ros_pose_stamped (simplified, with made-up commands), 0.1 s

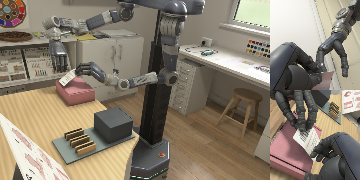R 561 -60 946, 0 0 -100, 11 99 0, 31, tips 15 24 125, 21 70 125, 4 69 125, -13 71 122, -28 73 109. L 503 11 950, 72 -65 -23, -35 -5 -94, 0, tips 15 -41 124, 21 -52 126, 5 -53 124, -12 -52 121, -27 -49 109. Base. Camera 972 1014 1389, -59 -68 -43, -79 61 10
right_pose: {position: {x: 0.5615, y: -0.0595, z: 0.9458}, orientation: {x: 0.053, y: 0.999, z: 0.001, w: 0.000}}
right_gripper: {position: 0.0310}
right_thumb: {thumb_x: 0.0153, thumb_y: 0.0236, thumb_z: 0.1246}
right_index: {index_x: 0.0213, index_y: 0.0698, index_z: 0.1251}
right_middle: {middle_x: 0.0040, middle_y: 0.0695, middle_z: 0.1254}
right_ring: {ring_x: -0.0125, ring_y: 0.0706, ring_z: 0.1220}
right_little: {little_x: -0.0277, little_y: 0.0728, little_z: 0.1094}
left_pose: {position: {x: 0.5034, y: 0.0105, z: 0.9500}, orientation: {x: -0.412, y: 0.669, z: -0.594, w: 0.172}}
left_gripper: {position: 0.0000}
left_thumb: {thumb_x: 0.0152, thumb_y: -0.0412, thumb_z: 0.1242}
left_index: {index_x: 0.0209, index_y: -0.0516, index_z: 0.1258}
left_middle: {middle_x: 0.0047, middle_y: -0.0532, middle_z: 0.1242}
left_ring: {ring_x: -0.0123, ring_y: -0.0525, ring_z: 0.1208}
left_little: {little_x: -0.0272, little_y: -0.0492, little_z: 0.1093}
base: {forward: 0.0000, left: 0.0000, turn_left: 0.000}

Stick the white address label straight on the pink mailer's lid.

right_pose: {position: {x: 0.5634, y: -0.0340, z: 0.9350}, orientation: {x: 0.053, y: 0.999, z: 0.001, w: 0.001}}
right_index: {index_x: 0.0213, index_y: 0.0699, index_z: 0.1250}
right_middle: {middle_x: 0.0039, middle_y: 0.0696, middle_z: 0.1254}
right_little: {little_x: -0.0276, little_y: 0.0727, little_z: 0.1092}
left_pose: {position: {x: 0.4910, y: 0.0114, z: 0.9302}, orientation: {x: -0.413, y: 0.667, z: -0.596, w: 0.171}}
left_thumb: {thumb_x: 0.0168, thumb_y: -0.0526, thumb_z: 0.1203}
left_index: {index_x: 0.0208, index_y: -0.0437, index_z: 0.1229}
left_middle: {middle_x: 0.0044, middle_y: -0.0500, middle_z: 0.1230}
left_ring: {ring_x: -0.0121, ring_y: -0.0523, ring_z: 0.1214}
left_little: {little_x: -0.0280, little_y: -0.0499, little_z: 0.1093}
base: {forward: 0.0001, left: 0.0001, turn_left: 0.000}
